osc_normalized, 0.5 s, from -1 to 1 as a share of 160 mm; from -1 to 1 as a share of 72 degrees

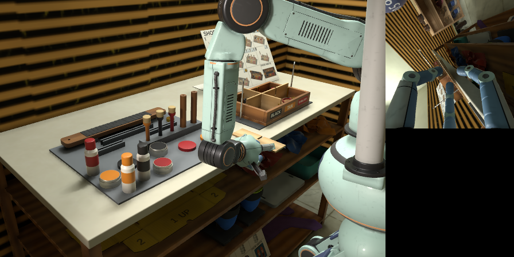R 239 81 8, 8 -93 -35, 84 24 -48, 33, tips 0 -24 146, 21 12 146, -21 12 147. Base. Camera -285 911 527, 64 -64 -43, -70 -71 2

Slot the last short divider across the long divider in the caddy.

[0.034, -0.173, 0.005, -0.001, 0.000, 0.007, 0.53, 0.000, 0.000, 0.000, 0.000, 0.000, 0.000, 0.000, 0.000, 0.000, 0.000, 0.000, 0.000]
